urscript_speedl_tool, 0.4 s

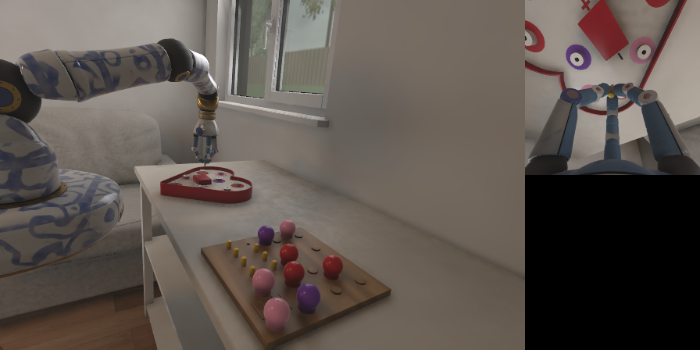R -194 254 1051, -1 100 0, -82 -1 57, 6, tips 0 -13 146, 8 5 147, -10 5 146. Camera 352, 2 27 96, 100 -8 0

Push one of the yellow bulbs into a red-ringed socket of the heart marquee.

speedl(in_tool([-0.054, 0.084, 0.034, 0.00, 0.00, 0.00]), a=5)
rq_move(255)
set_thumb([0.000, 0.000, 0.000])
set_index([0.000, 0.000, 0.000])
set_middle([0.000, 0.000, 0.000])
